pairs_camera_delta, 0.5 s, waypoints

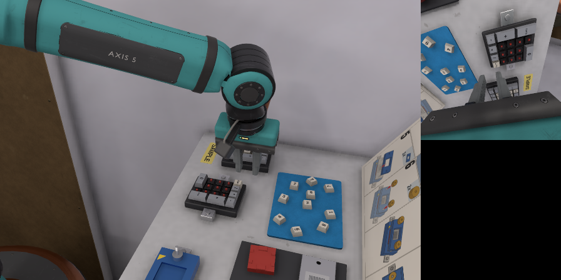R 75 54 795, 7 69 72, -95 -16 25, 23. Camera 566, -1 -82 -57

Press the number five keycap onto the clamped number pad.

position x=+123 y=+6 z=-19 rotation rx=-0.1 ry=-5.9 rz=-4.0
